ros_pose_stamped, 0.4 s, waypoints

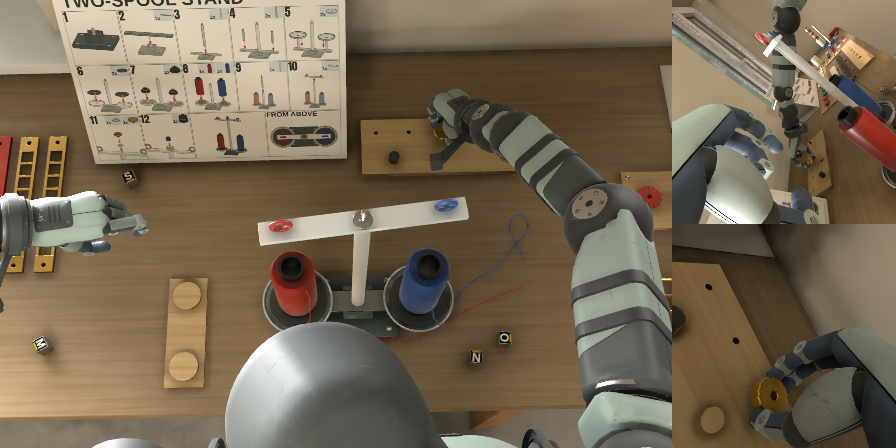R 655 -151 796, 0 0 -100, 94 34 0, 23, tips 13 20 105, 20 56 105, 5 56 105, -8 35 47. L 383 280 1072, 9 -41 -91, -19 89 -42, 23, tips 14 -14 91, 14 -64 91, 5 -36 62, -8 -34 55. Base. Camera 77 30 1935, 35 0 -94, -3 -100 -1
right_pose: {position: {x: 0.6552, y: -0.1511, z: 0.7962}, orientation: {x: 0.577, y: 0.817, z: 0.001, w: 0.001}}
right_gripper: {position: 0.0228}
right_thumb: {thumb_x: 0.0127, thumb_y: 0.0203, thumb_z: 0.1045}
right_index: {index_x: 0.0198, index_y: 0.0559, index_z: 0.1054}
right_middle: {middle_x: 0.0054, middle_y: 0.0555, middle_z: 0.1051}
right_ring: {ring_x: -0.0083, ring_y: 0.0353, ring_z: 0.0470}
left_pose: {position: {x: 0.3827, y: 0.2804, z: 1.0716}, orientation: {x: -0.101, y: 0.971, z: -0.216, w: 0.023}}
left_gripper: {position: 0.0231}
left_thumb: {thumb_x: 0.0136, thumb_y: -0.0143, thumb_z: 0.0905}
left_index: {index_x: 0.0136, index_y: -0.0639, index_z: 0.0914}
left_middle: {middle_x: 0.0052, middle_y: -0.0362, middle_z: 0.0621}
left_ring: {ring_x: -0.0082, ring_y: -0.0339, ring_z: 0.0552}
base: {forward: 0.0000, left: 0.0000, turn_left: 0.000}

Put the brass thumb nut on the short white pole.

right_pose: {position: {x: 0.6211, y: -0.1598, z: 0.8568}, orientation: {x: 0.494, y: 0.870, z: 0.003, w: -0.001}}
right_gripper: {position: 0.0084}
right_thumb: {thumb_x: 0.0136, thumb_y: 0.0339, thumb_z: 0.1006}
right_index: {index_x: 0.0188, index_y: 0.0484, index_z: 0.1033}
right_middle: {middle_x: 0.0053, middle_y: 0.0498, middle_z: 0.1031}
right_ring: {ring_x: -0.0082, ring_y: 0.0358, ring_z: 0.0465}
left_pose: {position: {x: 0.3825, y: 0.2802, z: 1.0717}, orientation: {x: -0.101, y: 0.971, z: -0.216, w: 0.023}}
left_gripper: {position: 0.0236}
left_thumb: {thumb_x: 0.0135, thumb_y: -0.0144, thumb_z: 0.0905}
left_index: {index_x: 0.0132, index_y: -0.0640, index_z: 0.0918}
left_middle: {middle_x: 0.0052, middle_y: -0.0362, middle_z: 0.0622}
left_ring: {ring_x: -0.0082, ring_y: -0.0339, ring_z: 0.0553}
base: {forward: 0.0000, left: 0.0001, turn_left: 0.000}
